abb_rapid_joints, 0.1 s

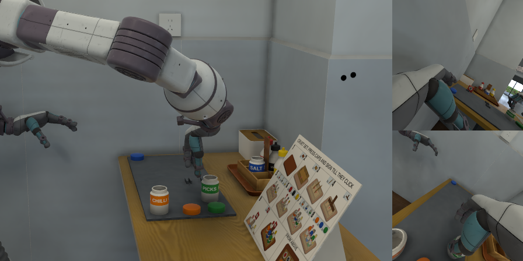R joints 82 86 -95 108 117 -37 -60, 520 -432 121, 2 4 -100, 50 86 5, 60, tips 21 17 153, 34 98 155, 9 98 154. L joints -27 31 -5 134 82 -9 -2, 372 115 136, 35 -85 -38, -92 -25 -29, 119, tips 21 14 152, 30 -130 154, 6 -130 154. Torso joints 531. Base. Camera -662 -1641 672, 68 69 -25, 72 -69 2
T_ROB_R: MoveAbsJ [82.3,85.5,-94.7,107.7,117.3,-36.6,-60.4], vmax, fine, tool0;
T_ROB_R: g_MoveTo 60.2;
T_ROB_R: Set_thumb [21.3,17.5,153.1];
T_ROB_R: Set_index [33.8,97.9,154.8];
T_ROB_R: Set_middle [9.0,98.3,154.2];
T_ROB_L: MoveAbsJ [-26.8,30.7,-5.1,133.6,82.4,-9.1,-2.2], vmax, fine, tool0;
T_ROB_L: g_MoveTo 119.0;
T_ROB_L: Set_thumb [21.4,13.6,151.9];
T_ROB_L: Set_index [29.9,-129.7,153.6];
T_ROB_L: Set_middle [5.8,-130.2,154.5];
Set_torso [531.5];
Set_base [0.0,0.0,0.0];

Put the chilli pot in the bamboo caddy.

T_ROB_R: MoveAbsJ [79.4,91.3,-94.9,113.7,118.3,-35.3,-64.0], vmax, fine, tool0;
T_ROB_R: g_MoveTo 60.3;
T_ROB_R: Set_thumb [21.4,16.8,153.1];
T_ROB_R: Set_index [33.8,97.8,154.8];
T_ROB_R: Set_middle [9.0,98.4,154.6];
T_ROB_L: MoveAbsJ [-26.8,30.7,-5.1,133.6,82.3,-9.1,-2.2], vmax, fine, tool0;
T_ROB_L: Set_index [29.9,-129.6,153.6];
T_ROB_L: Set_middle [5.8,-130.1,154.5];
Set_base [-0.1,-0.1,0.0];
